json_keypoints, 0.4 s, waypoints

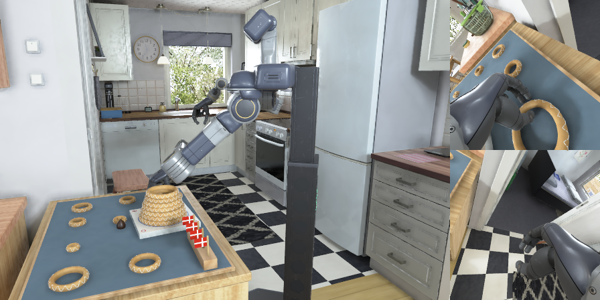R 457 -386 290, 1 0 -100, 98 20 1, 23, tips 15 28 124, 24 66 125, 6 65 125, -10 40 66, -22 39 59. L 493 65 26, 0 0 -100, -88 -47 0, 23, tips 15 -28 124, 24 -65 125, 6 -66 125, -10 -40 66, -21 -39 60. Base. Camera -175 1310 547, 27 -94 -22, -96 -28 -1
{"right": {"points": [456.7, -386.6, 410.4, 436.4, -390.8, 290.3, 478.5, -382.0, 290.5], "thumb": [14.8, 27.7, 124.4], "index": [23.7, 65.9, 124.9], "middle": [6.4, 65.5, 125.0], "ring": [-9.7, 39.9, 65.7], "little": [-21.6, 38.7, 59.5]}, "left": {"points": [492.9, 64.6, 146.3, 473.8, 54.5, 26.4, 511.5, 74.6, 26.3], "thumb": [15.3, -27.6, 124.0], "index": [24.0, -65.1, 125.2], "middle": [5.8, -65.6, 125.2], "ring": [-10.0, -40.4, 66.0], "little": [-21.0, -39.5, 59.8]}, "base": [0.0, 0.0, 0.000]}

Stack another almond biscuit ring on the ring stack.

{"right": {"points": [456.9, -386.6, 410.1, 436.7, -390.9, 290.0, 478.6, -382.1, 290.3], "thumb": [14.7, 27.8, 124.4], "index": [23.6, 66.0, 124.9], "middle": [6.3, 65.5, 125.0], "ring": [-9.8, 40.1, 65.1], "little": [-21.4, 38.6, 59.5]}, "left": {"points": [492.7, 64.5, 145.8, 477.8, 56.6, 25.8, 507.1, 72.2, 25.7], "thumb": [15.3, -31.6, 124.0], "index": [24.0, -60.2, 125.2], "middle": [5.8, -60.6, 125.2], "little": [-20.8, -39.5, 59.9]}, "base": [0.0, 0.1, 0.000]}
